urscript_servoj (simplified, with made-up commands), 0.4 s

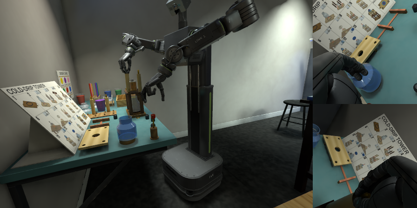R joints 109 30 -110 116 62 -60 78, 496 -18 1033, 1 0 -100, 94 34 1, 1, tips 14 31 104, 19 43 104, 5 46 105, -8 34 51, -17 33 46. L joints 101 71 -126 107 77 -28 13, 502 300 906, 0 0 -100, -87 50 0, 65, tips 13 0 105, 20 -78 105, 5 -78 105, -8 -34 55, -18 -33 50. Torso joints 744. Base. Camera 803 832 1032, -49 -84 -24, -85 52 -7
right: servoj([1.9009, 0.5199, -1.9238, 2.0260, 1.0817, -1.0476, 1.3576])
right: rq_move(252)
right: set_thumb([0.014, 0.031, 0.104])
right: set_index([0.019, 0.043, 0.104])
right: set_middle([0.005, 0.046, 0.105])
right: set_ring([-0.008, 0.034, 0.051])
right: set_little([-0.017, 0.033, 0.046])
left: servoj([1.7587, 1.2306, -2.1969, 1.8734, 1.3432, -0.4860, 0.2285])
left: rq_move(49)
left: set_thumb([0.013, 0.000, 0.105])
left: set_index([0.020, -0.078, 0.105])
left: set_middle([0.005, -0.078, 0.105])
left: set_ring([-0.008, -0.034, 0.055])
left: set_little([-0.018, -0.033, 0.050])
set_torso([0.744])
set_base([0.000, 0.000, 0.0000])

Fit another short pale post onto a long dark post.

right: servoj([1.8713, 0.4982, -1.9567, 1.9981, 1.0498, -1.0236, 1.3794])
right: rq_move(255)
right: set_thumb([0.014, 0.040, 0.100])
right: set_index([0.019, 0.040, 0.103])
right: set_middle([0.005, 0.041, 0.102])
right: set_ring([-0.008, 0.034, 0.049])
right: set_little([-0.017, 0.034, 0.044])
left: servoj([1.7557, 1.2203, -2.1965, 1.8612, 1.3555, -0.4840, 0.2211])
left: rq_move(48)
left: set_ring([-0.008, -0.034, 0.056])
left: set_little([-0.017, -0.033, 0.049])
